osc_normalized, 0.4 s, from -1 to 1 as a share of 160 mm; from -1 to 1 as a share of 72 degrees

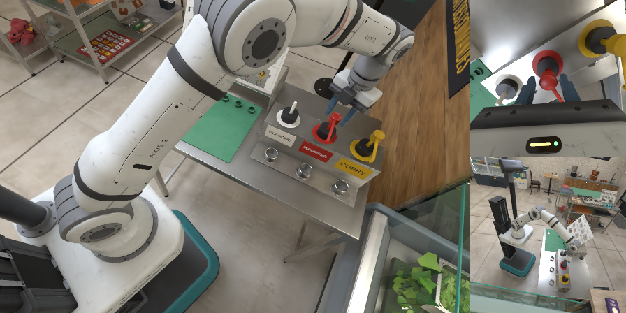R 672 -176 215, -1 -1 -100, -9 -100 1, 44. Base. Camera 124 -259 687, 41 32 -85, 72 -69 9

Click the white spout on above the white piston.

[-0.103, 0.146, 0.188, 0.000, -0.001, -0.007, 0.15, 0.000, 0.000, 0.000]
